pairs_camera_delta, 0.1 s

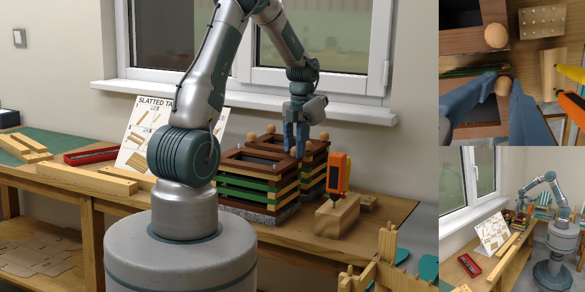R 237 21 1670, 0 97 26, 57 21 -79, 30. Base. Camera 647, 0 -96 -27

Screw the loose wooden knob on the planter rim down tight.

position x=-2 y=+0 z=+0 rotation rx=+0.4 ry=+6.3 rz=+1.8 grip=-10 | base forward=+0 left=+0 turn_left=+0.0
